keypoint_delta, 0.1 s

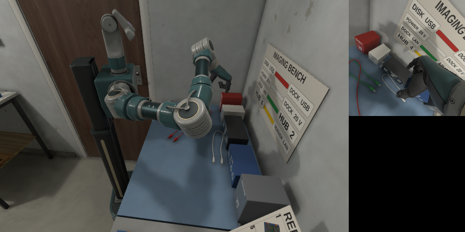R 206 384 736, -4 100 6, 100 4 6, 52, tips 15 -1 125, 15 89 125, 6 44 74, -10 41 66, -21 39 60. Base. Camera 1509, -1 59 81, 100 1 0

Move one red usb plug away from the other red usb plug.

R497521485495488543467500522t500510500i500488500m500500500r500500500l500500500 B500500500
